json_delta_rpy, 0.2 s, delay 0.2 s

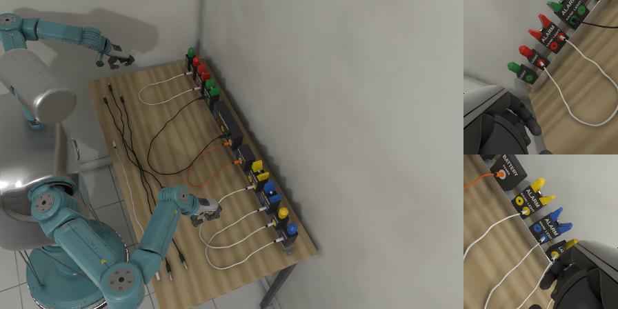R 492 -337 155, 2 -21 -98, 100 8 0, 13, tips 18 28 106, 18 67 108, 7 44 74. L 424 479 155, -2 20 -98, -100 -8 0, 13, tips 17 -27 106, 17 -66 108, 6 -44 74. Base. Camera 216 -834 1295, 33 51 -80, 91 -41 11

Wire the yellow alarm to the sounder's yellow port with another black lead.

{"right": {"grip": 0.14}, "base": {"forward": -34.2, "left": -11.5, "turn_left": 0.0}}
